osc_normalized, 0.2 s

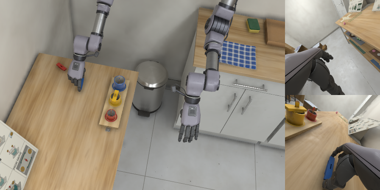R 305 -478 14, 0 0 -100, 99 -13 0, 48, tips 15 3 124, 24 89 126, 5 43 74, -11 40 66, -27 38 60. L 621 29 202, 0 0 -100, -100 0 0, 96, tips 15 12 123, 26 -105 124, 5 -106 125, -16 -106 122, -40 -102 103. Base. Camera 1366 -219 1452, -58 4 -81, -6 99 10

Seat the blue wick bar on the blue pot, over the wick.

[0.000, 0.000, 0.000, 0.000, 0.000, 0.000, 0.32, 0.005, 0.062, -0.001, -0.006, -0.059, -0.001, 0.000, -0.004, -0.020, 0.001, 0.001, -0.019, 0.000, 0.002, -0.017, 0.000, 0.000, 0.000, 0.000, 0.000, 0.000, -1.00, 0.000, 0.000, 0.000, 0.000, 0.000, 0.000, 0.000, 0.000, 0.000, 0.000, 0.000, 0.000, 0.000, 0.000, 0.000, 0.000, 0.000, 0.000]
